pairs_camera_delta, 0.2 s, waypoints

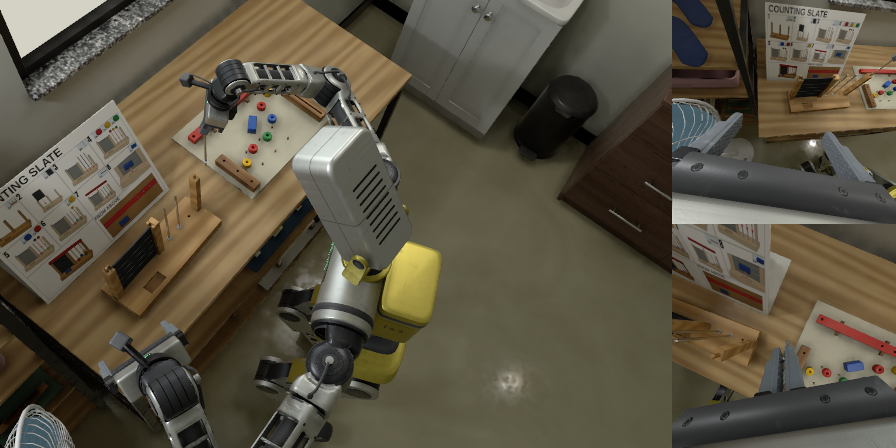R -323 -236 1405, -47 40 79, -2 -90 44, 5. L -351 217 1007, -54 -14 83, 76 -51 41, 110. Base. Camera 2232, 18 -44 -88

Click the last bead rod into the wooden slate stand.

R: position x=-26 y=+20 z=-14 rotation rx=+1.7 ry=-4.6 rz=-8.2 grip=-5 | L: position x=+0 y=+0 z=+0 | base forward=+0 left=+0 turn_left=+0.0
